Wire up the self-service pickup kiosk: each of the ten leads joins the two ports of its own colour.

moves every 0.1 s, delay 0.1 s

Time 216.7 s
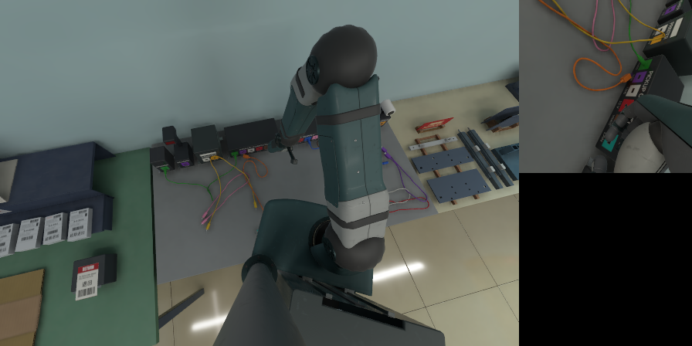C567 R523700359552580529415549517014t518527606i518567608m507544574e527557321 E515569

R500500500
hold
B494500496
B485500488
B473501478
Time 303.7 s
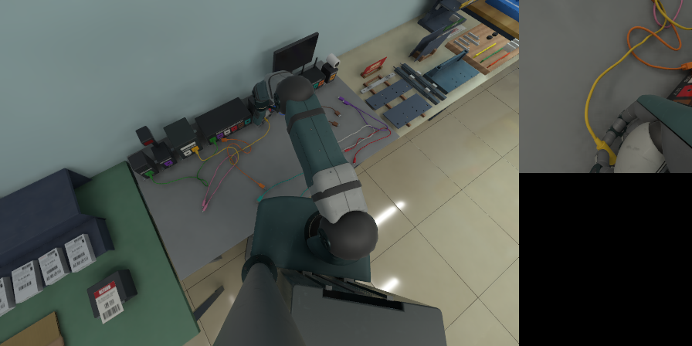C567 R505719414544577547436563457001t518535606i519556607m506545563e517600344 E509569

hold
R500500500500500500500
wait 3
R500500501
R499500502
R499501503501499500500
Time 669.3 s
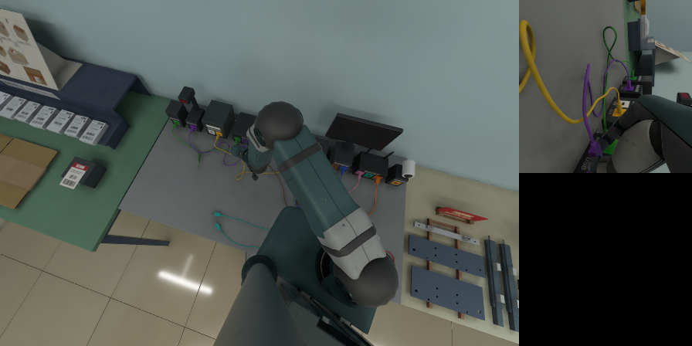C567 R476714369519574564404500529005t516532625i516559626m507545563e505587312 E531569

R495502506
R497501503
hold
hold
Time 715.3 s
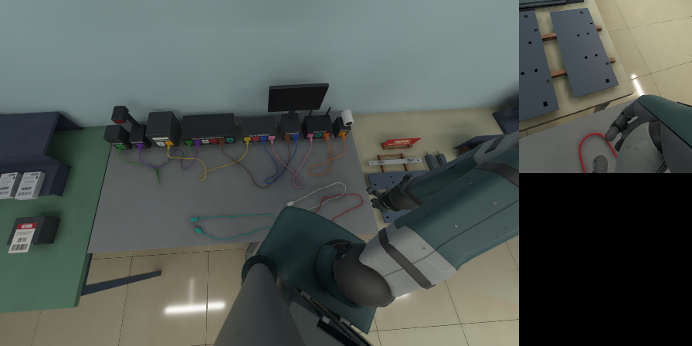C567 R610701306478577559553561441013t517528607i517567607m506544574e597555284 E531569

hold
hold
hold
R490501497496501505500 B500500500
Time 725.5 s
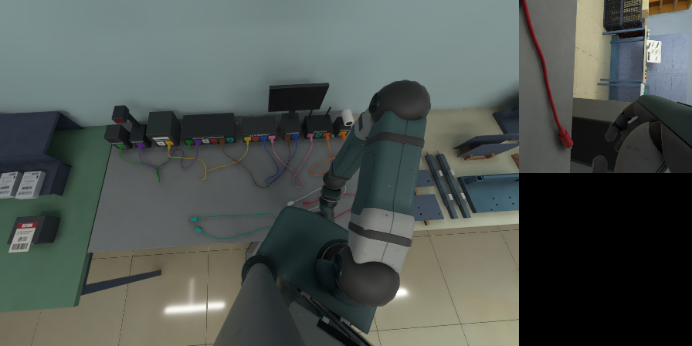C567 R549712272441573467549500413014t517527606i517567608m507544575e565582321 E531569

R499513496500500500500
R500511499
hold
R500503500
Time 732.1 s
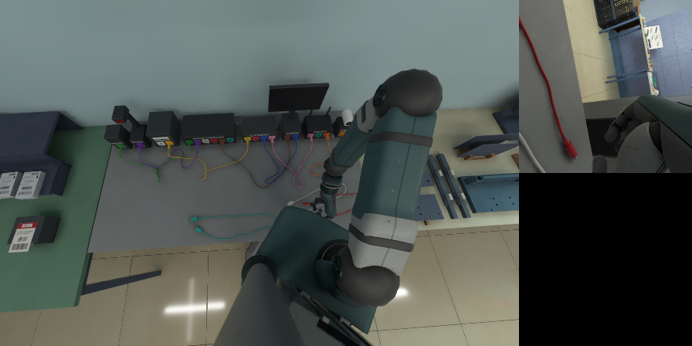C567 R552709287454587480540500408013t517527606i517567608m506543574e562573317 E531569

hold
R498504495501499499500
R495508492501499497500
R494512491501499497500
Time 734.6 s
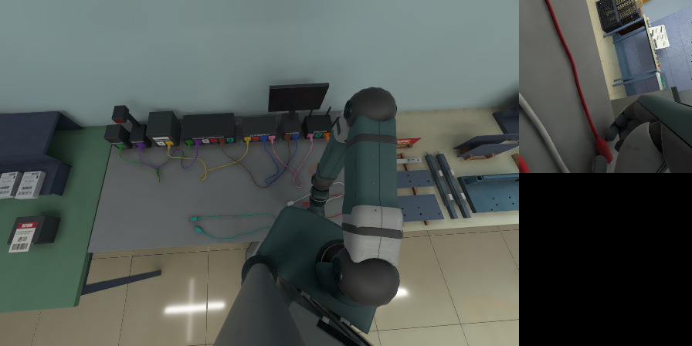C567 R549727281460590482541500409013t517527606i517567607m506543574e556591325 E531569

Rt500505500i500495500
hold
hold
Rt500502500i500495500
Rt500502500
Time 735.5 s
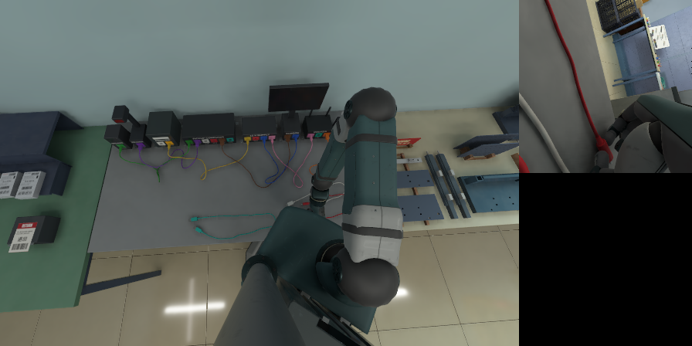C567 R549727281460590482541500409002t517534607i518558608m506543574e556591325 E531569

Rt501504497i501496497m500500497
Rt502508495i502492495
Rt501505497i501495497m500500497
Rt500504498m500500497
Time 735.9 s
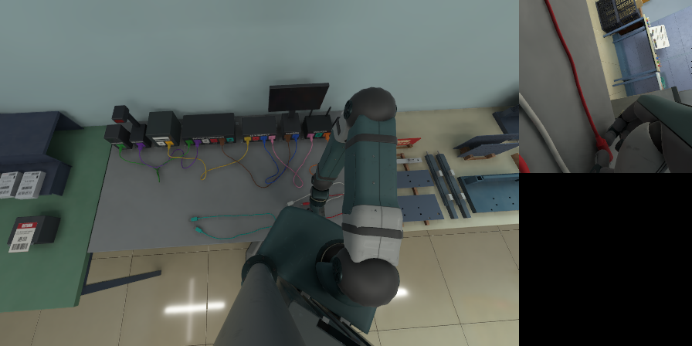C567 R549727281460590482541500409001t518534606i519557607m506543572e556591325 E531569

Rt500503498i500497498m500500497
Rt500502499m500500497
Rm500500497
Rm500500497
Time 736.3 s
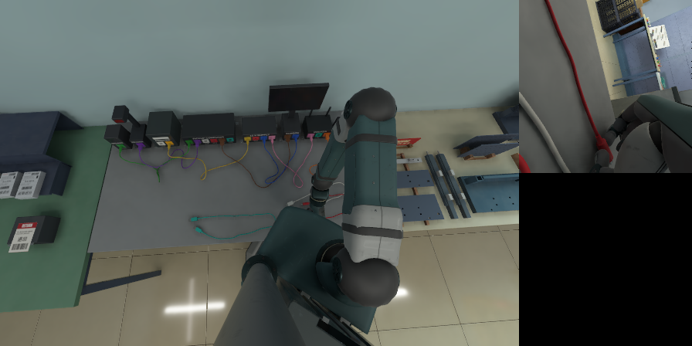C567 R549727281460590482541500409001t518534606i519557607m506543568e556591325 E531569

Rm500500497
hold
Rm500501498
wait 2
R501497500
R501494500
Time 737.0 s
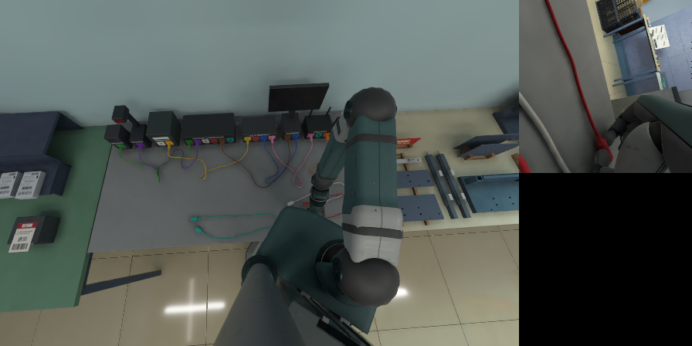C567 R549727281460590482541500409002t518534606i519557607m506544564e556591325 E531569

R500491500
R500489500
R500487499
R501487499500501500500
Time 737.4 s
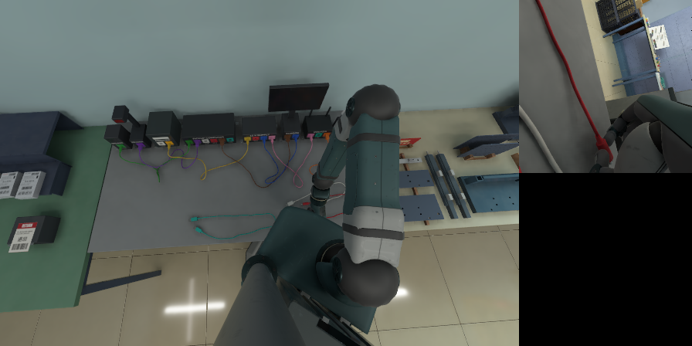C567 R549725281460590482541500409002t518534606i519557607m506544564e556587324 E531569

R501487500t500503499i501495499m500501499
R500488500500500500500
R500492500
R500497500
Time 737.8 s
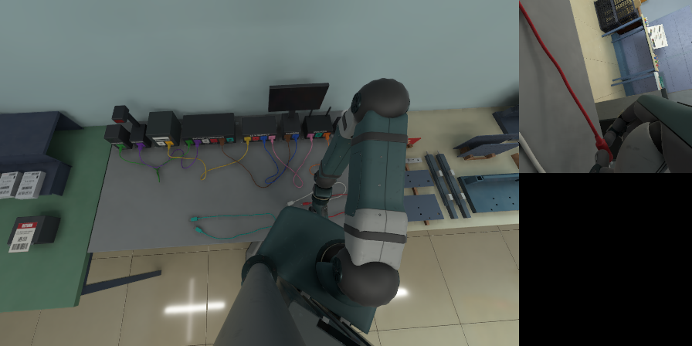C567 R549719281460590482541500409002t518534606i519557608m506545563e556582322 E531569

hold
R500500500
hold
R501498502
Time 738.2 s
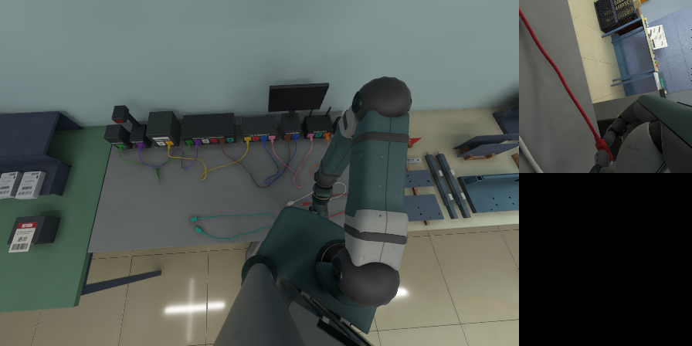C567 R549718281460590482541500409002t518534606i519557608m506545563e556581322 E531569

R504491513500502500500
R509483525500504500500
R512475537500504500500
R514470543500504500500t500505498i501495497
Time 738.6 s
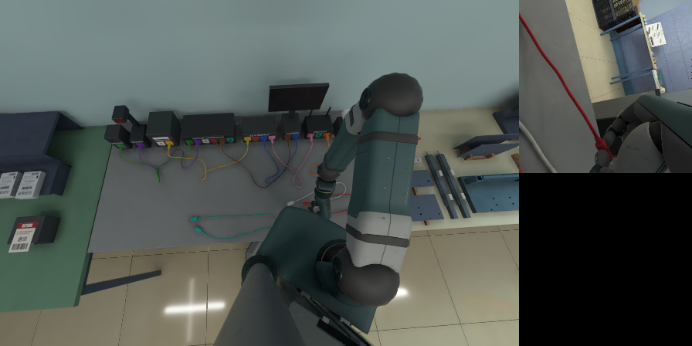C567 R552713288459590483538500407002t518534606i519557608m506545563e558577320 E531569

R515467545500504500500t500506497i501494496
R516465544500504500500t500507497i501493496
R516462540500504500500t500508496i501492495
R516458534500504500500t501509496
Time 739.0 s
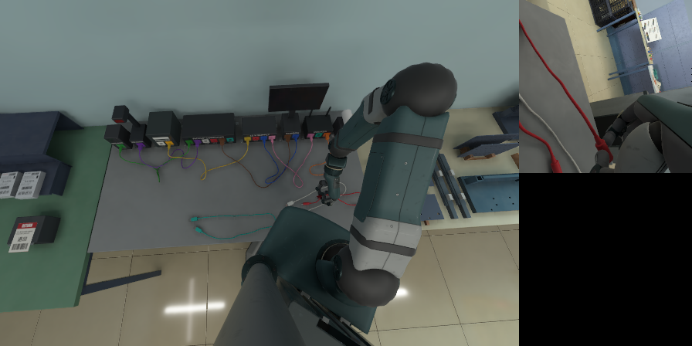C567 R558699306459590486533500405002t518534606i519556608m506545563e561567314 E531569

R514457523500504500500t501510495i502491494
R512459514500503500500
R507475506
R504487502500501500500
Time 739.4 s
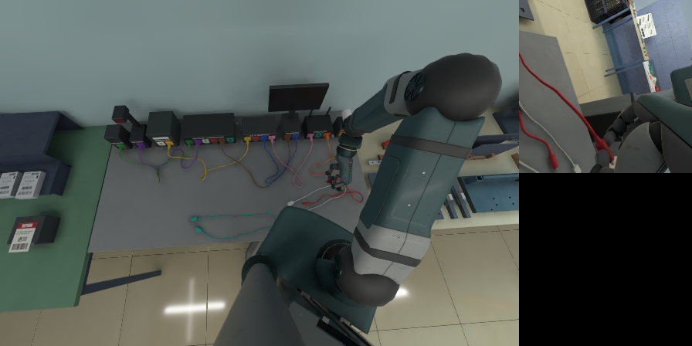C567 R563682315458590488528500404001t518535606i519556608m506545563e563557306 E531569

R505480499500502500500
R508462498500503500500
R510449496500504500500
R509447496499504500500
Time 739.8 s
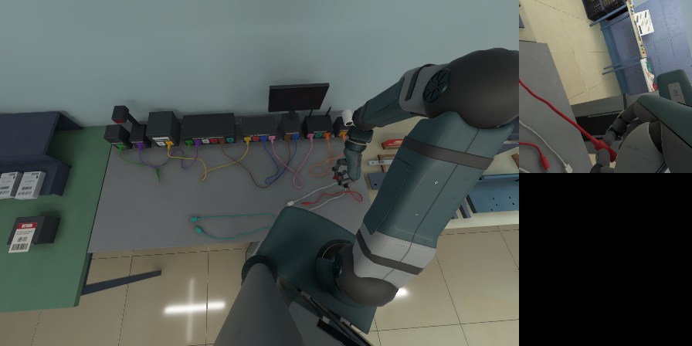C567 R566671315458590490525501403001t518535606i519556608m506545563e564551300 E531569

R506458498
R504471500
R503480500500501500500
R503481500
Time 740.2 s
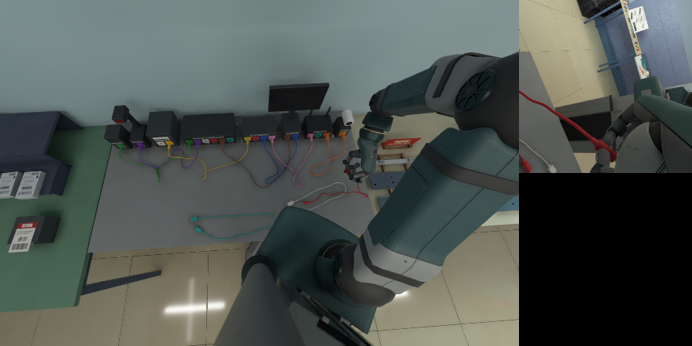C567 R568655314457590491521500402001t518535606i519556608m506545563e563542289 E531569

R504468500503501499500t501508497i502490494
R506453503505502498500t501506498i502492495
R508443504508502497500t500503499i501495496
R508442505510502497500t500504499i501494496
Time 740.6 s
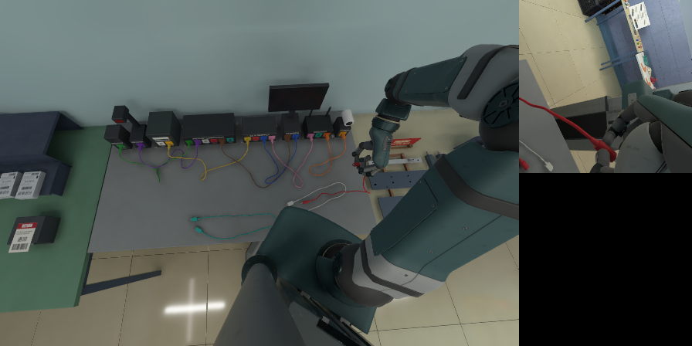C567 R570640315459591497519505402001t518535606i519556608m506545563e560536279 E531569

R508443507511501496500t501506498i501493496
R508444509511501496500t501507497i502492495
R507450508511501496500t501508496i502491494
R506460507509501496500t501508496i501490494
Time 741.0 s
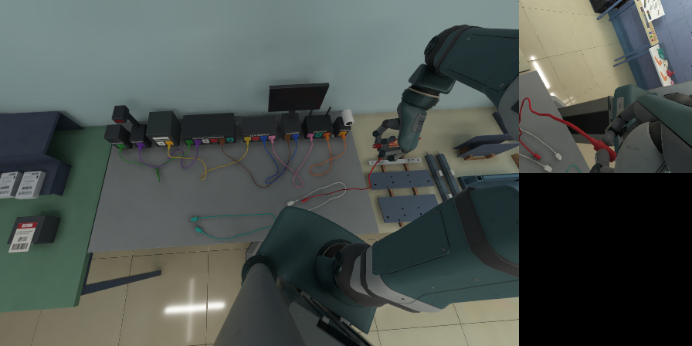C567 R574617318464592513517520404001t518535606i520556608m506545563e555529263 E531569

R504476504506501498500t501509497
R502488503503500499500
R502479506505499498500t501507497i502491495
R502461510510498497500t500504498i501493496
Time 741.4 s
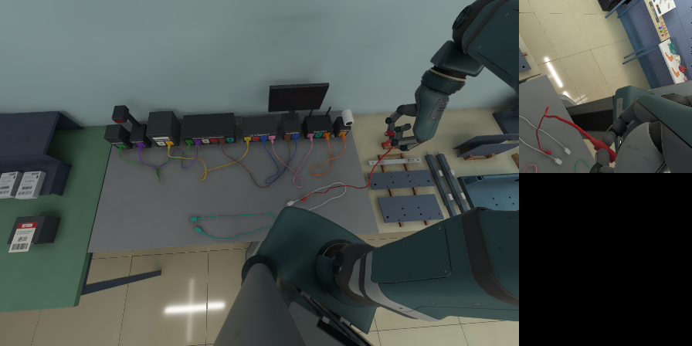C567 R575607320467592521517527405001t518535606i519556608m506545563e553528256 E531569

R499449513514496496500t500503499i501494497
R494448516515492496500
R486452522515486497500t500504499i501494496
R479460526514480498500t500506498i501493496
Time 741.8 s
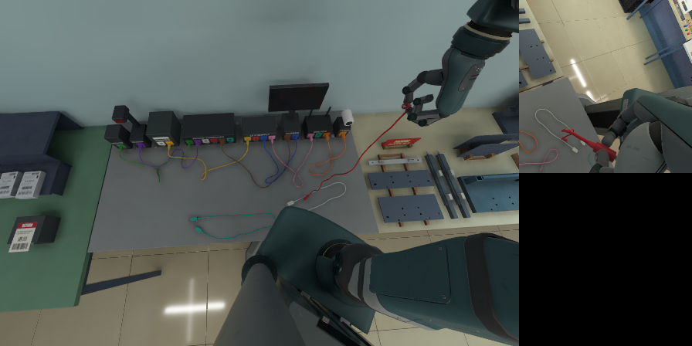C567 R574587327470588535527544414002t518534607i519556608m506545563e550527249 E531569

R472471528512476499500t500507497i501492495
R469481526510475500500t501508496i502492494
R474490521506479500500t500509496i502491494
R481496514504485500500t500510495i502490493
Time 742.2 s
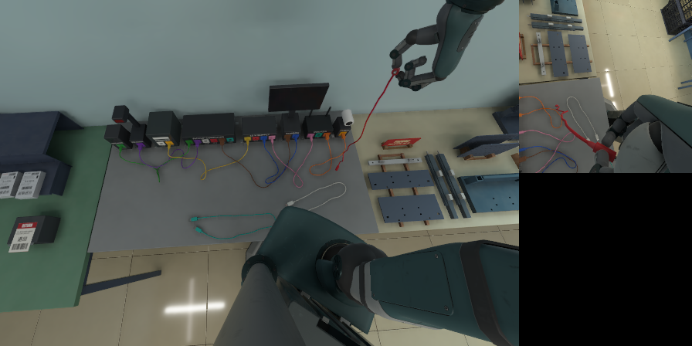C567 R561576338458583537552555435001t518534607i519556608m506545563e549527248 E531569

R488500509502490500500
R489500507502492500500t500507497i501493495
R479500512503485500500t500504498i501495497
R466500518504477500500
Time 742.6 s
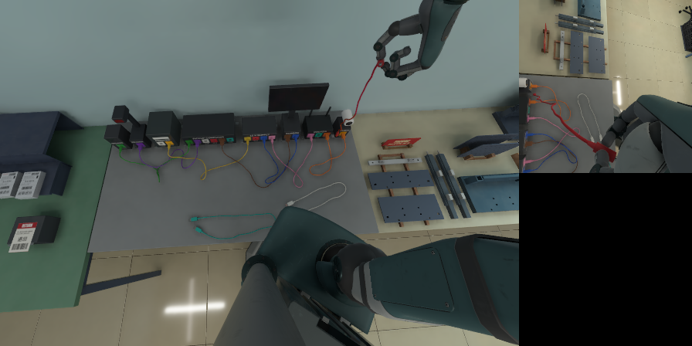C567 R555575342453582533561557446002t518534607i519556608m506545563e548527250 E531569

R457501521505472500500
R454501519505472500500t500505498i501494496
R453500516505472500500t500506497i501493495
R452499512505472500500t501508497i502492495
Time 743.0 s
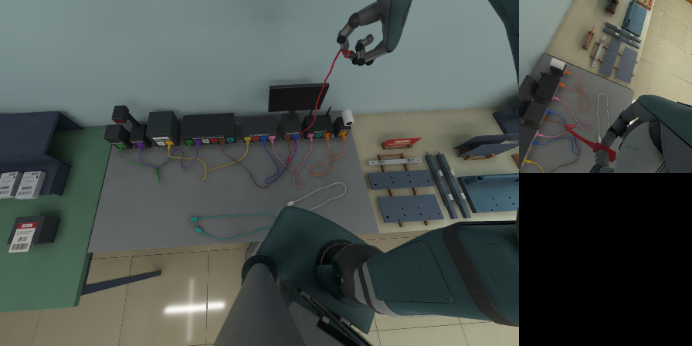C567 R537575349442580517576560477002t518534607i519556608m506545563e548527254 E531569

R450500510505471500500t501509496i502491494
R449500508505472500500i502490494
R448500505505472500500t500510495
R451500502504475500500
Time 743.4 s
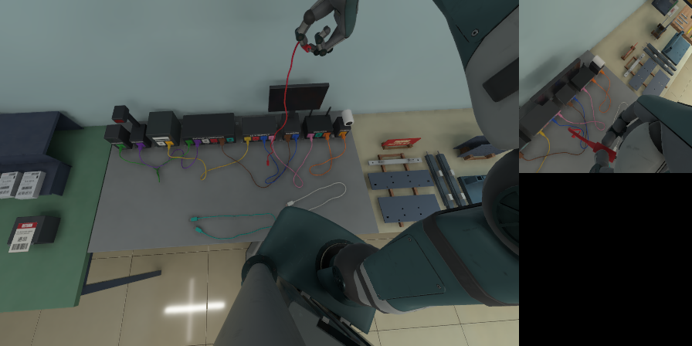C567 R517575353439579498579561512001t518534607i519556608m506545563e545528259 E531569

R468500500503484500500
R484500500502492500500
R484500499502491500500t500508496i502491494
R475500498503487500500t500505498i501494496
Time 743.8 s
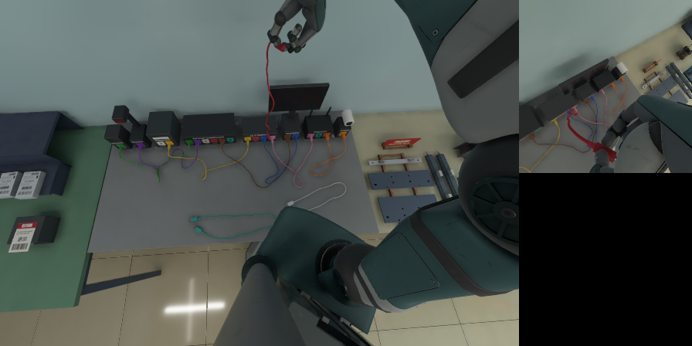C567 R505575353441580488574560531001t518534607i519556608m506545563e542529262 E531569

R478500498502490500500t500504498
R489500499
hold
Ri501495497
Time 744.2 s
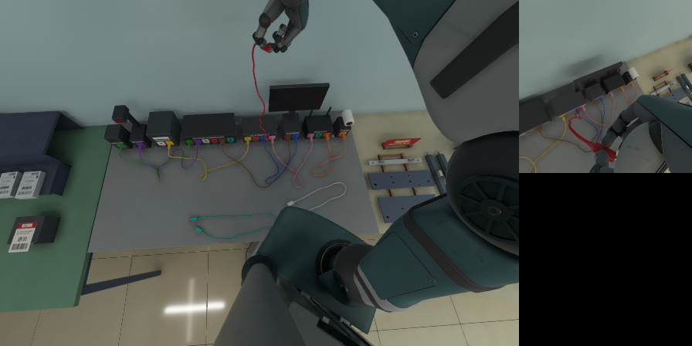C567 R498576352442580483570559540002t518534607i519556608m506545563e540529263 E531569

hold
hold
R478500497502488500500
R457499494504477500500
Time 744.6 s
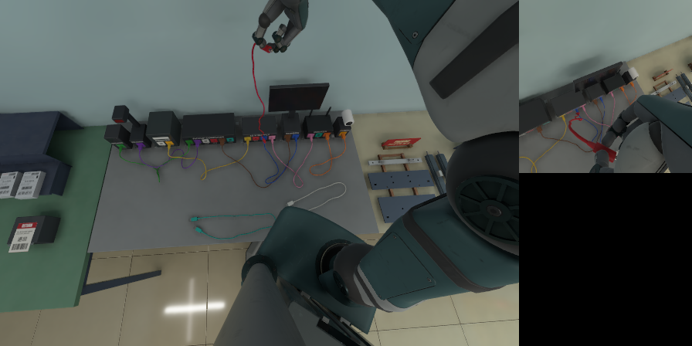C567 R498575352442580483570559541002t518534607i519556608m506545563e540529263 E531569

R443500490505472500500
R442500488505472500500t500505498i501494496
R442500484506472500500t500507497i502493495
R443500481506472500500t500508497i502492495
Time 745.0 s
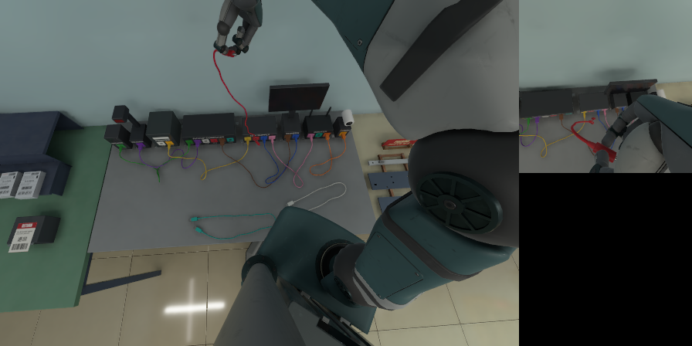C567 R476576348453582467548555569002t518534607i519556608m506545563e535531266 E531569

R442500478506472500500t500509496i502491494
R443500477506473500500i501490494
R450499478505476500500t500510495
R460499480504481501500
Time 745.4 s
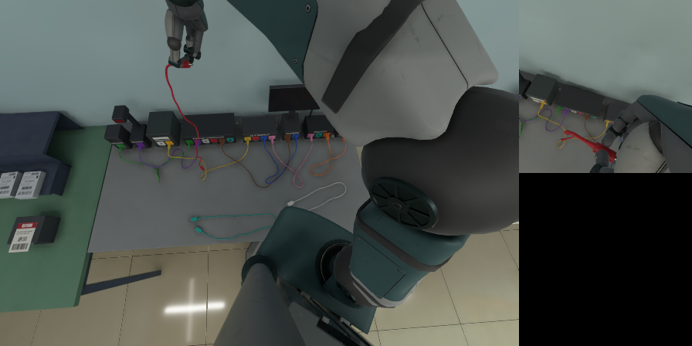C567 R454576339468585458517549586001t518534607i519556608m506545563e527533268 E531569

R476500487503489501500
R487500492502494501500t501508496i502491494
R478501488502490500500t500505498i501494496
R461503479503482500500t500504498
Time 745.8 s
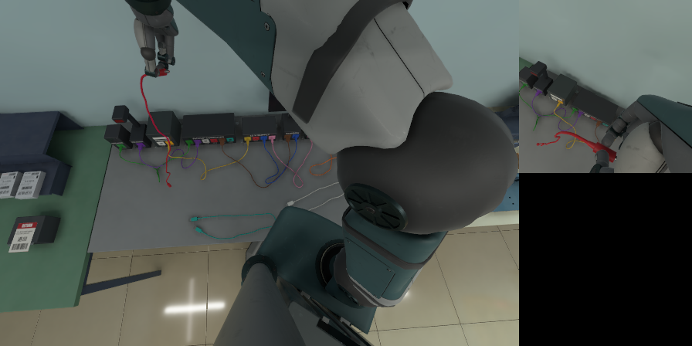C567 R445576335474586457503545589001t518534607i519556608m506545563e523535269 E531569

R449509473504477499500
R448514472503476498500t500505498
R452523474502478497500t500507497i501493495
R459533477500481495500i502492495
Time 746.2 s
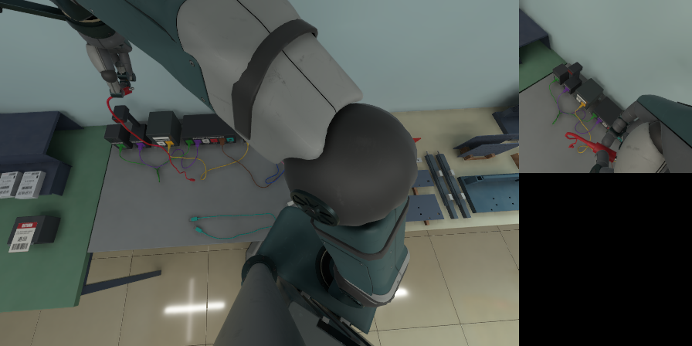C567 R426580325491589455476542587002t518534607i519556608m506545563e513539270 E531569

R470541483497487493500t501509496i502491494
R482542490496492492500t501510496i502490494
R492528495t501510495
R499513498499499498500t500507497i502492495
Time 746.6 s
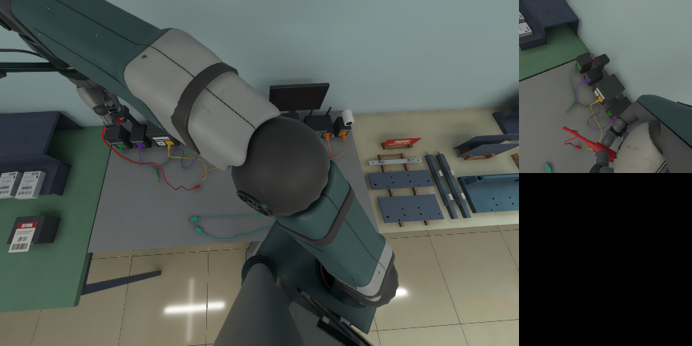C567 R416596319508587451465548581001t518534607i519556608m506545563e501548274 E531569

R502518500498500497500t500506498i502493496
R502536502496499494500t500504498i501495496
R501551505496496493500
R503556508496493493500i500495497
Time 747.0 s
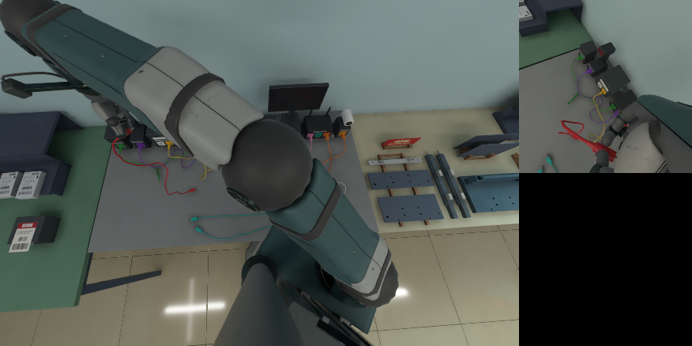C567 R416607319514585448467553578002t518534607i519556608m506545563e497551276 E531569

R507556511498489496500
R508552514500486498500
R507537512501488500500i501494496
R505523508501492501500i501494497
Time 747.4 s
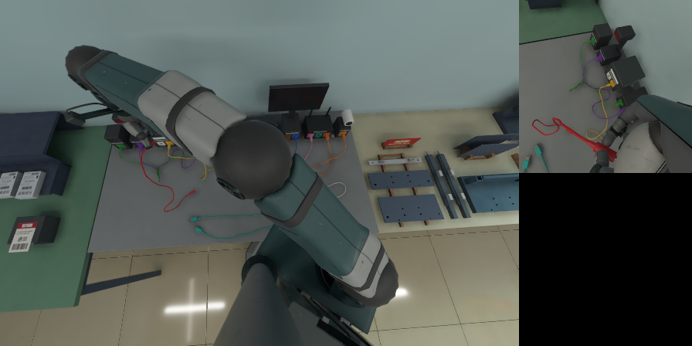C567 R419629324527582450458557571002t518534607i519556608m506545563e493558280 E531569

R504515507502493502500
R505519508502491502500
R508531515504485503500
R511544520505480504500
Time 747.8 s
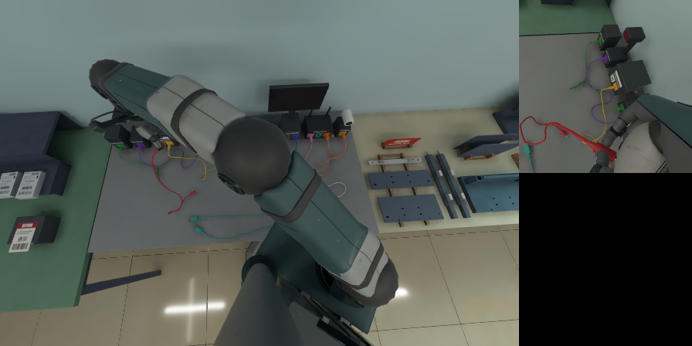C567 R421637327531584456448554566002t518534607i519556608m506545563e493559282 E531569

R513549523507477503500i501494496
R513549522507477503500t500506498
R512546521507479502500t500507497i502492495
R510540518507482502500t500508497
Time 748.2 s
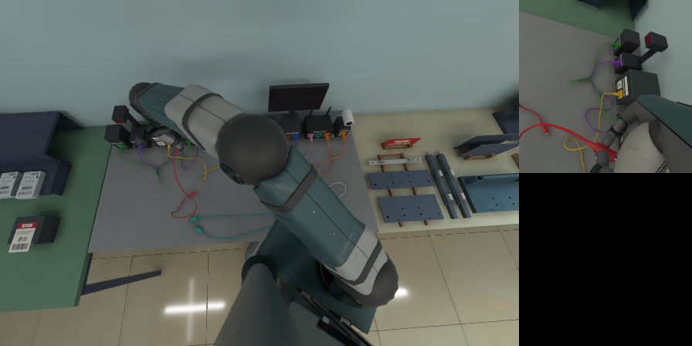C567 R426657337539589475427546551002t518534607i519556608m506545563e493563286 E531569

R506525511505488501500t500509496i502491494
R504512505503494501500t501510495i502490493
R505517508503492501500t500508496i501491494
R509532514506485501500t500505498i499494496
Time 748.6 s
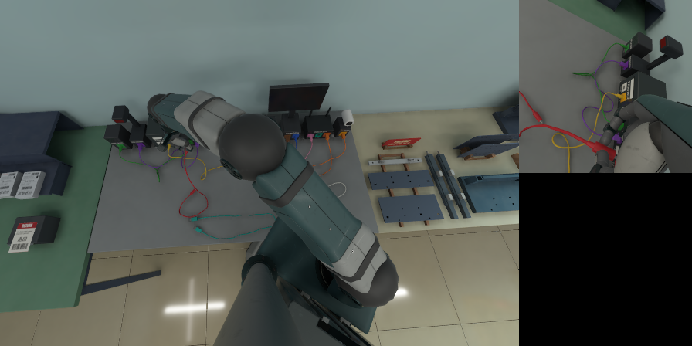C567 R429667342540590486419542541001t517534607i523556608m506545563e493566289 E531569

R511544520508480500500
R512549522509477500500
R513550523511477500500
R513549521511478500500t502507497i501492495
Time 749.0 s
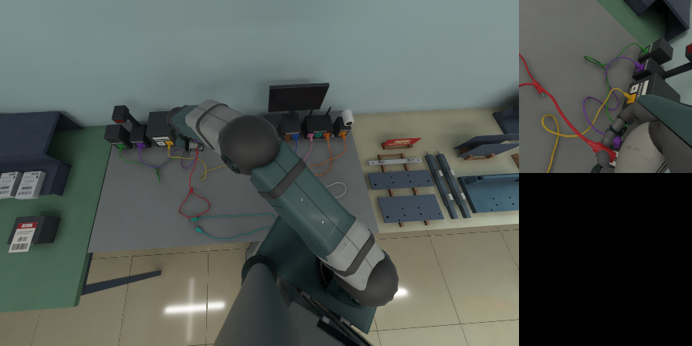C567 R433685351541591508410539521001t517534607i519556608m506545563e492574294 E531569

R510537516508483499500t502508497
R507525511506489499500t501509496i501491494
R504516508504492500500t502510495i502490493
R504517508504492500500t501507497i502493496
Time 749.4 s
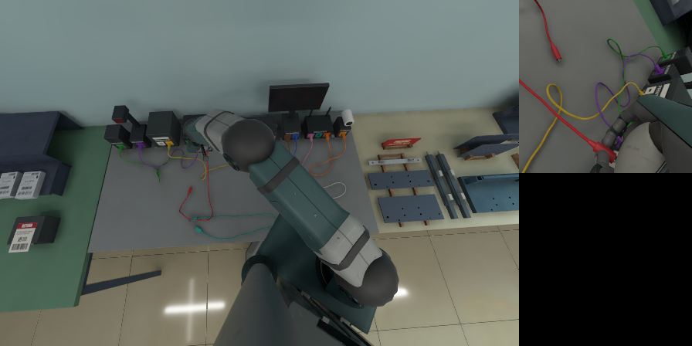C567 R437699358538588526408538506001t517534607i519556608m506545563e491582299 E531569

R507528515506489499500t501504498i501495497
R509538522508486498500
R508537525507488498500t501505498i500494496
R503528524505494499500t501506498
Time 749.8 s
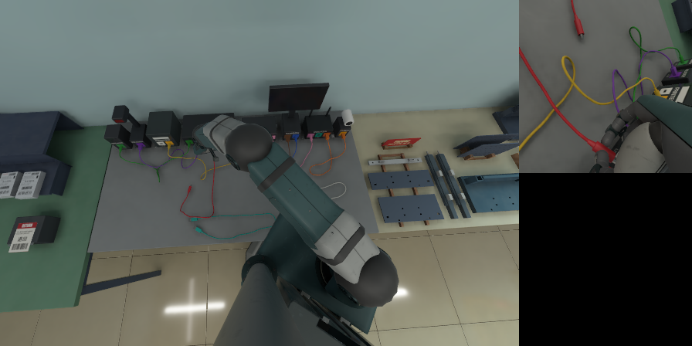C567 R439711365535585540409541494002t518534607i519556608m506545563e491591302 E531569

R501518520t501507497i501493496
R500511516t500508496i501492495
R500505509t500507497
Rt500504498i501495497
